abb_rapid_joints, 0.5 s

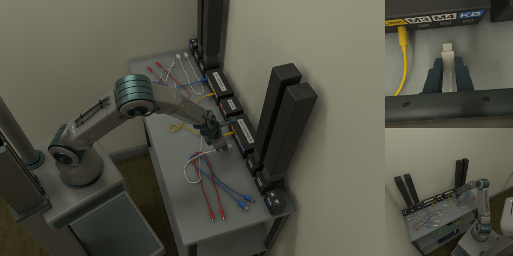R joints 48 39 30 113 -66 16 54, 575 -222 48, 40 -14 -91, -33 -94 0, 17. Torso joints 545. Base. Camera -1 -788 1168, 37 50 -78, 81 -59 0
MoveAbsJ [47.9,38.6,30.0,112.9,-66.2,15.8,53.5], vmax, fine, tool0;
g_MoveTo 16.7;
Set_torso [544.6];
Set_base [0.0,0.0,0.0];

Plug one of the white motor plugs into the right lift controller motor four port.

MoveAbsJ [48.8,43.6,33.2,106.5,-65.5,19.9,50.6], vmax, fine, tool0;
g_MoveTo 0.0;
